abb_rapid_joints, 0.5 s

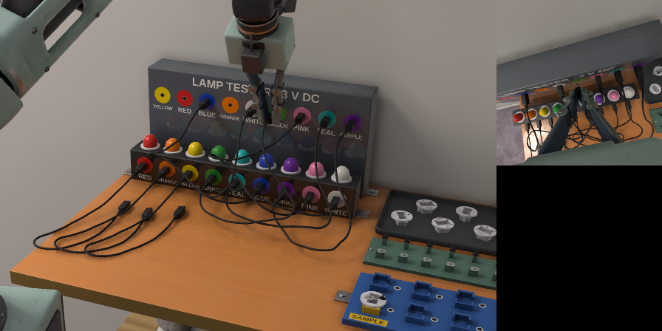R joints 33 54 21 67 -20 38 3, 728 -260 155, 41 -10 -91, -23 -97 0, 11. Torso joints 377. Camera -472 -319 610, 90 7 -42, 9 -100 2
MoveAbsJ [32.9,53.6,20.8,66.9,-20.4,37.7,3.2], vmax, fine, tool0;
g_MoveTo 10.8;
Set_torso [377.3];

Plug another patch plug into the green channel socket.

MoveAbsJ [31.7,57.2,20.8,59.4,-20.1,41.5,2.3], vmax, fine, tool0;
g_MoveTo 0.0;
